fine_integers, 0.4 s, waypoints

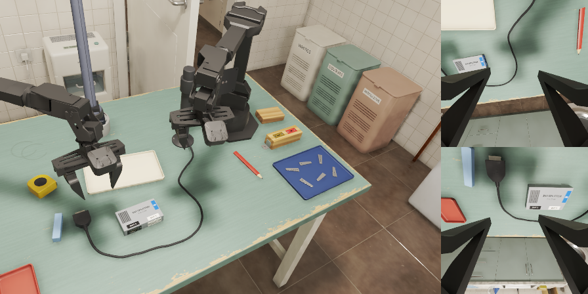R 388 -25 144, 28 7 -96, -27 96 -1, 66. L 348 228 200, -3 0 -100, 4 100 0, 66. Camera 950 -35 799, -65 36 -67, 36 92 14
38784,-2504,14406,-3923,28266,418,6600,34790,22843,20044,-643,-31112,7,6600

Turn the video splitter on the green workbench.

45297,8554,7987,-7495,24492,2164,6600,34816,22823,20041,-643,-31126,23,6600
